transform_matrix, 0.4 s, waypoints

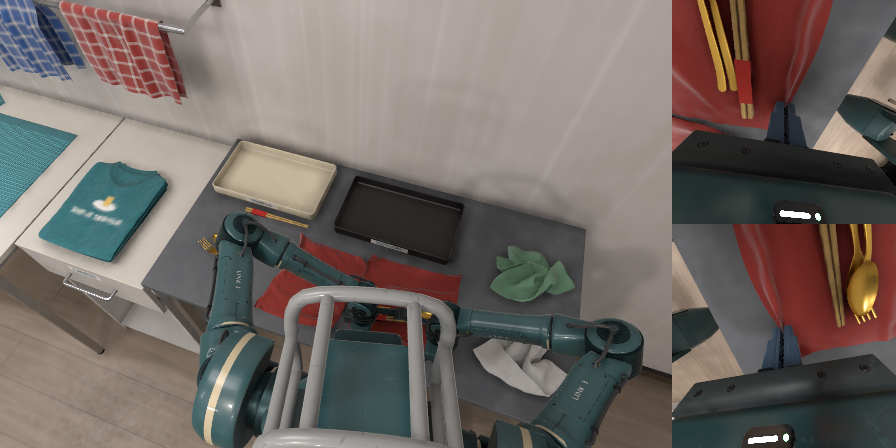R 344 -96 13, 0 -1 -100, 100 5 0, 3. L 332 83 13, 0 0 -100, -100 -6 0, 3. Base. Camera -62 -16 1122, 52 21 -83, 33 -94 -3
right matrix: -0.051 0.999 0.004 0.344 0.999 0.051 -0.008 -0.096 -0.009 0.003 -1.000 0.013; gripper: 0.003
left matrix: 0.057 -0.998 0.003 0.332 -0.998 -0.057 -0.004 0.083 0.005 -0.003 -1.000 0.013; gripper: 0.003
base: 0.000 0.000 0.000

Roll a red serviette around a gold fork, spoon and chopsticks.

right matrix: -0.050 0.999 0.003 0.349 0.999 0.050 -0.006 -0.097 -0.006 0.003 -1.000 0.011; gripper: 0.000
left matrix: 0.056 -0.998 0.004 0.337 -0.998 -0.056 0.004 0.083 -0.004 -0.004 -1.000 0.011; gripper: 0.000
